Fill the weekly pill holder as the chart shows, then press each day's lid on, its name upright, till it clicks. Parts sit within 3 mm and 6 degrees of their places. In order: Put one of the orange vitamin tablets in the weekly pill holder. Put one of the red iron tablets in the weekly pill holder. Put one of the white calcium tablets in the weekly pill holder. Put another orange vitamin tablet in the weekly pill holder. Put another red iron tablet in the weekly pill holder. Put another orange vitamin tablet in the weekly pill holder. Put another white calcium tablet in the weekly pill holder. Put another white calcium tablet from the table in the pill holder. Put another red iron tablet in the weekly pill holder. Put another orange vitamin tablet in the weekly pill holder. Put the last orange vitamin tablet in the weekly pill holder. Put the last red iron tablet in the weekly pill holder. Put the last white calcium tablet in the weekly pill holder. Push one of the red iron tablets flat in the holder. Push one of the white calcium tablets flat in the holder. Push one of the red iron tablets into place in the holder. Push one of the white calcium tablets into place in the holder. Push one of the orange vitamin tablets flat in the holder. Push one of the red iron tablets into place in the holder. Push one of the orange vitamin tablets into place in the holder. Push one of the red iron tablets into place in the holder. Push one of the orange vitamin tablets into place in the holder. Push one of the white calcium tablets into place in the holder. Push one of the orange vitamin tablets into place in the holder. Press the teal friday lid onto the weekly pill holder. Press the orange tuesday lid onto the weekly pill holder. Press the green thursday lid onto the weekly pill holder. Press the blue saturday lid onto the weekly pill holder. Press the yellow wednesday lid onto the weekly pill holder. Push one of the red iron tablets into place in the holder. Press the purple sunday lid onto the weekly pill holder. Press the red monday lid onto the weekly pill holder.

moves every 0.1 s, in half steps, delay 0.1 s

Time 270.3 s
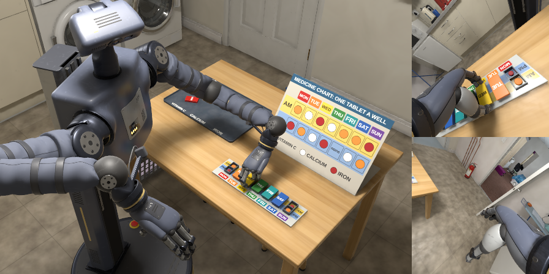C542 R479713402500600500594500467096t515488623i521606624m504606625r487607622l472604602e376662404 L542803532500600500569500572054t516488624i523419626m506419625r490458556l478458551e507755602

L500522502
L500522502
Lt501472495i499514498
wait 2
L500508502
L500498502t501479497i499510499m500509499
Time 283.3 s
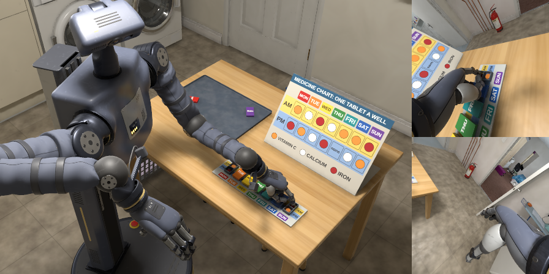C542 R479713402500600500594500467096t515488623i521606624m504606625r487607622l472604602e376662404 L562803506503600500400503502000t533422594i529390621m505460564r490463559l478463554e492773573

L501458520
L499470516
hold
hold
hold
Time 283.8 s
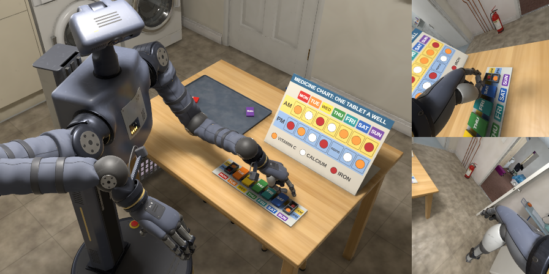C542 R479713402500600500594500467096t515488623i521606624m504606625r487607622l472604602e376662404 L562796509503600500400503502000t533422594i529390622m505460564r490463559l478463554e493773574

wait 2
Lt499506508i499501500m500501504
Lt497527523i497502501m500500522r500499501
Lt490564532i496503502m500474552r500499503l500500501
Lt487575522i496503502m501441555r500498506l501500502
Lt485564507m501441537l501499504
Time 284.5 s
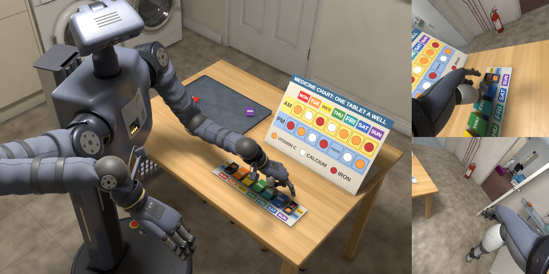C542 R479713402500600500594500467096t515488623i521606624m504606625r487607622l472604602e376662404 L562796509503600500400503502000t532437609i527391622m505462578r490462559l478463554e493773574

Lt490536496m501457511
Lm501480500
Lr500499501
Lm500496499l500499501
hold
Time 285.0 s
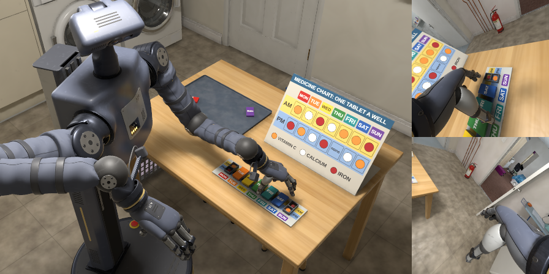C542 R479713402500600500594500467096t515488623i521606624m504606625r487607622l472604602e376662404 L562796509503600500400503502096t515511623i524394624m507395626r490460565l479462558e493773574

hold
hold
L498500514500494500500t500486501i500513501m500508500
L493500533500488502500t500483501i500516501m500512500
L483500564500478502500i500514501m500512500e482506536
L477500591502468502500m500511500
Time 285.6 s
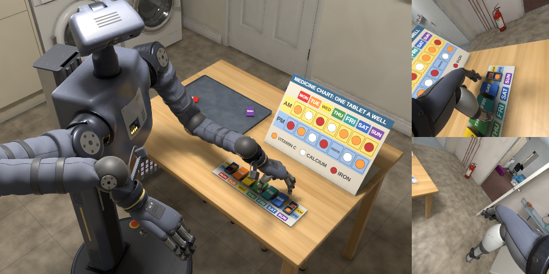C542 R479713402500600500594500467096t515488623i521606624m504606625r487607622l472604602e376662404 L561796512502600500400502498083t515501624i524405625m506401625r490460566l479461559e492773576

L474502609501462504500i500503500m500505500
L474502619499458504500t500499500i499500500m501500500
L476502624500456502500i500501500m500502500
L478502624500456500500
L480502624502456500500e461496554
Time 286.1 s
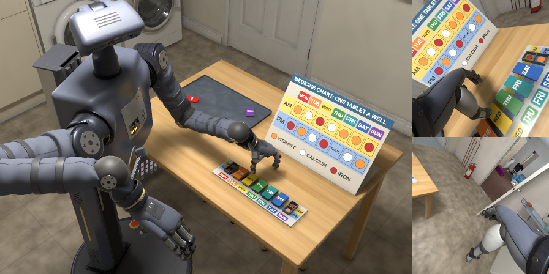C542 R479713402500600500594500467096t515488623i521606624m504606625r487607622l472604602e376662404 L555796541500600500407500463070t515494624i523411625m507409625r490460566l479461559e481775590

L484502625502456500500e465492553
L487502626502456500500
L489502626500456500500
L490502624500456500500
L494502625502456500500e476490533
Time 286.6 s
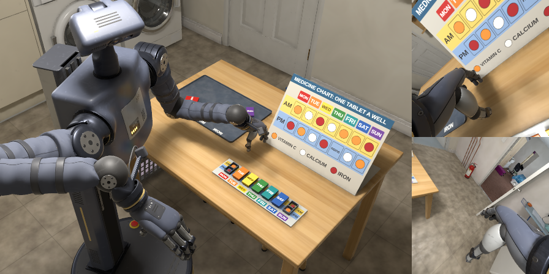C542 R479713402500600500594500467096t515488623i521606624m504606625r487607622l472604602e376662404 L551796572500600500426500432068t515494624i524412626m506412625r490460566l479461559e470774603

L498502625502458500500e485488530
L500502626502458500500e490488525
L502502626502456500500e499490520
L504502624500456500500e507490517
L506502623500458500500e516488515
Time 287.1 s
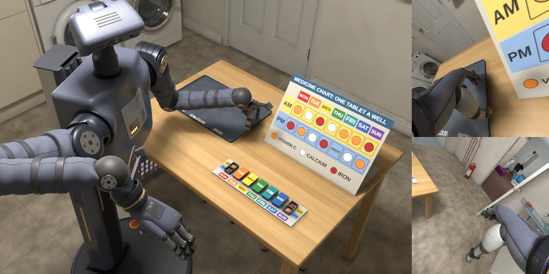C542 R479713402500600500594500467096t515488623i521606624m504606625r487607622l472604602e376662404 L549797606500600500459500409068t515494624i524412626m506412625r490460566l479461559e466771610

L508500611502462500500e522488514
L505500568502476500500
hold
L500500500
hold
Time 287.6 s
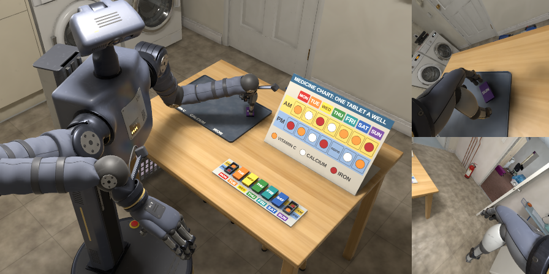C542 R479713402500600500594500467096t515488623i521606624m504606625r487607622l472604602e376662404 L551798631500600500489500401068t515494624i524412626m506412625r490460566l479461559e469769613

hold
L500500500e502514474
Le507528446
Le511532433
Le514528429
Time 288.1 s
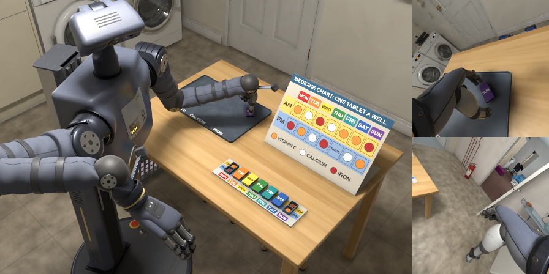C542 R479713402500600500594500467096t515488623i521606624m504606625r487607622l472604602e376662404 L551797631500600500489500401068t515494624i524412626m506412625r490460566l479461559e470772607

L500500500e516522430
Le513514447
hold
hold
hold
